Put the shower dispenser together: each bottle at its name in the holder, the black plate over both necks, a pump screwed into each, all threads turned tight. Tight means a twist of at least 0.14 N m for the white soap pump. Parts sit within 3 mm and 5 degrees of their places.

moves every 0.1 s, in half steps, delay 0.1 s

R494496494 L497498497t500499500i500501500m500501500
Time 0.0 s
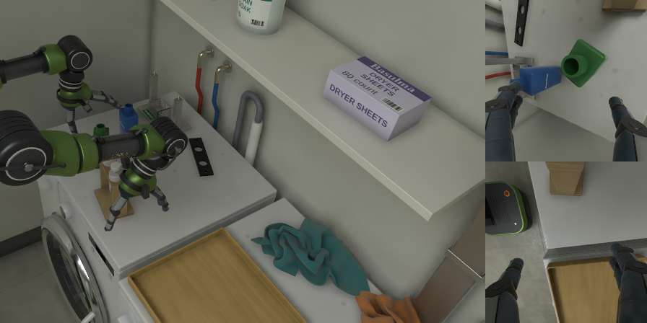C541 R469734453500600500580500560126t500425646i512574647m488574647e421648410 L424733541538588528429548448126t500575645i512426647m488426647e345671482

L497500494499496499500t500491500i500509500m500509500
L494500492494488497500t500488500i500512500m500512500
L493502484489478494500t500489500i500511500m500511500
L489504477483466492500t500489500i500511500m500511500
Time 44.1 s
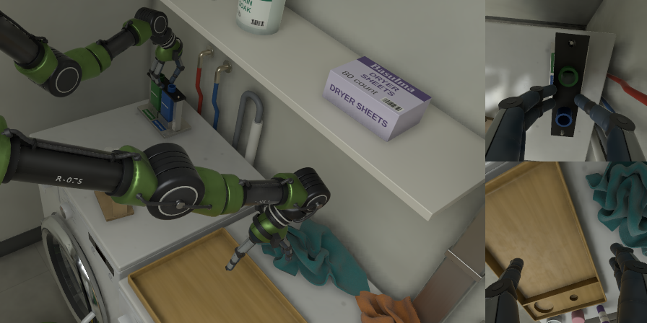C541 R545734428500600500593500536126t500425646i512574647m488574647e488647399 L471728593498600499579502561027t500521644i512477646m488477646e407677512

L495464489502502495500
L486450469507508486500i500493500m500493500
L476442441510514478500
L462444405509520476500
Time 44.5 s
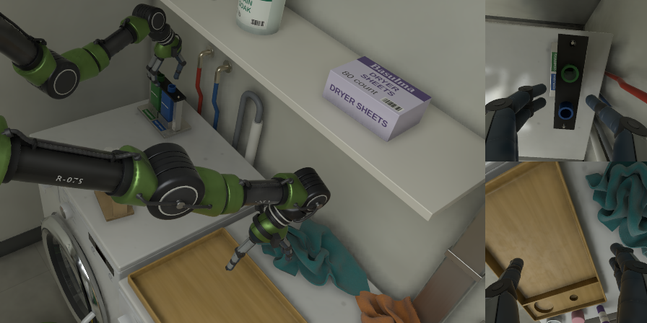C541 R545734428500600500593500536126t500425646i512574647m488574647e488647399 L470723591501600501580499560061t500539645i512462646m488462646e406679510

L456446377506524480500
L453452357500528489500
L456458349495530498500
L456466344490532502500
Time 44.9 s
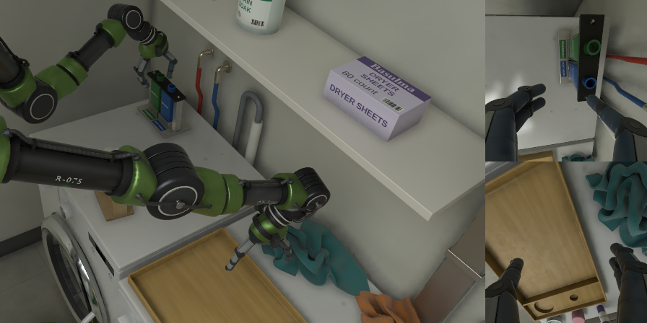C541 R545734428500600500593500536126t500425646i512574647m488574647e488647399 L464714573514599505586486549062t500540645i512461646m488461646e394689495

L455476342486532504500
L455486341486532504500
L454492339486532502500
L452496340486532502500
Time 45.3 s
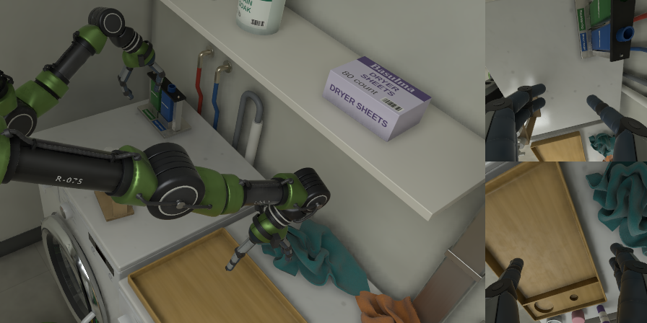C541 R545734428500600500593500536126t500425646i512574647m488574647e489647399 L457709547512599497594489533062t500540645i512461646m488461646e386693481

L452496340483532501500
L454498343482532499500
L455504347481532497500
L462514366483528497500
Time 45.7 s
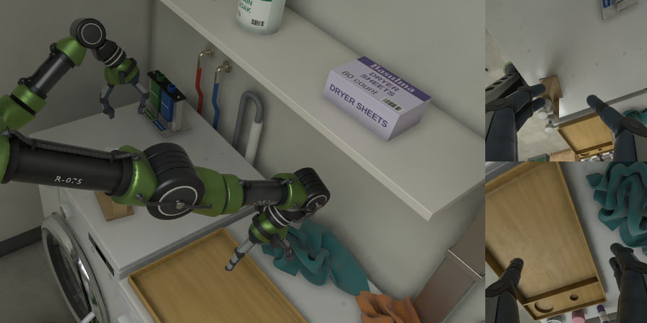C541 R545734428500600500593500536126t500425646i512574647m488574647e489647399 L449709520511599487598492516062t500540645i512461646m488461646e375695467

L467526388486522498500
L477534425490514498500
L487536457493508499500
L494526483
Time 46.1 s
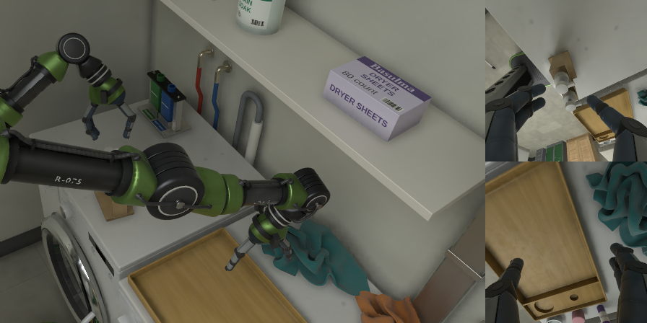C541 R545734428500600500593500536126t500425646i512574647m488574647e489646399 L444712500510597478600491503062t500540645i512461646m488461646e364694455

hold
hold
hold
hold
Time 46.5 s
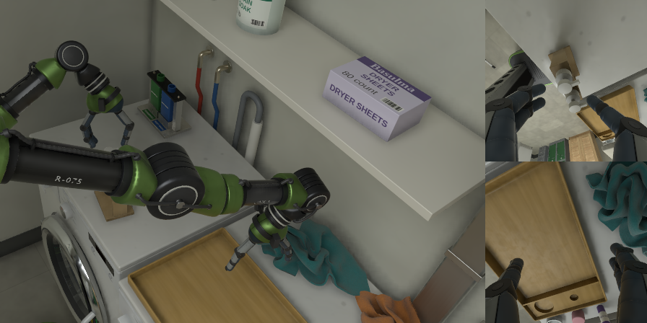C541 R545734428500600500593500536126t500425646i512574647m488574647e489646399 L443716497510597476600490502062t500540645i512461646m488461646e362694454

hold
hold
L497500499
L498500501
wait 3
L499510498502502499500
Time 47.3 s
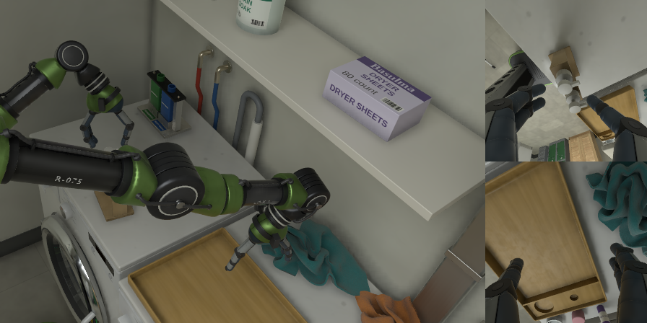C541 R545734428500600500593500536126t500425646i512574647m488574647e489646399 L443716498510597476600490502062t500540645i512461646m488461646e362694454

L499522498
L498532496
L498536496t500497500i500503500m500503500
L499544498t500496500
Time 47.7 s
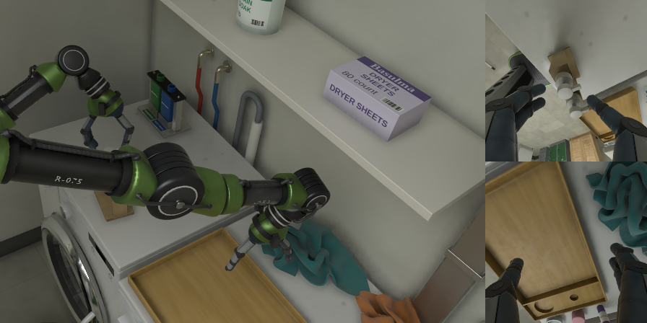C541 R545734428500600500593500536126t500425646i512574647m488574647e489646399 L443720498510597476600490501062t500540645i512461646m488461646e361693453

L497552499i500503500m500503500
L497548499t500495500i500505500m500505500
L497538499t500495500i500505500m500505500
L499520498501498502500i500505500m500505500
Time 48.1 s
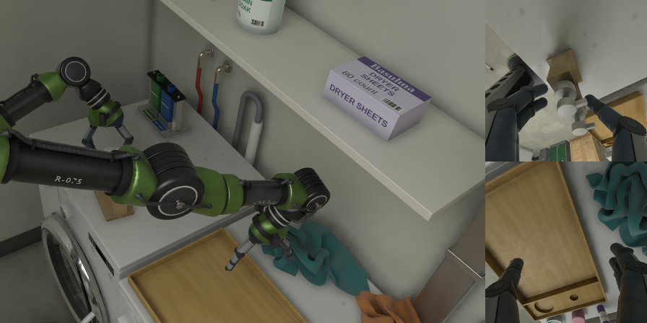C541 R545734428500600500593500536126t500425646i512574647m488574647e489646399 L443728497510597476600490501053t500535645i512465647m488465647e360693451

Lt500496500i500505500m500505500
Lt500496500i500505500m500505500
Lt500496500i500505500m500505500
L500500500t500496500i500505500m500505500
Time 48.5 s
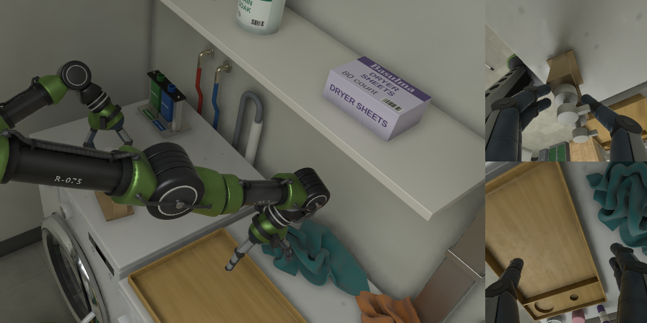C541 R545734428500600500593500536126t500425646i512574647m488574647e489646399 L443730497509597477600491502043t500530645i512469647m488471647e359693451

Lt500496500i500501500m500505500
Lt500496500m500505500
Lt500496500i500499500m500505500
Lt500496500m500505500
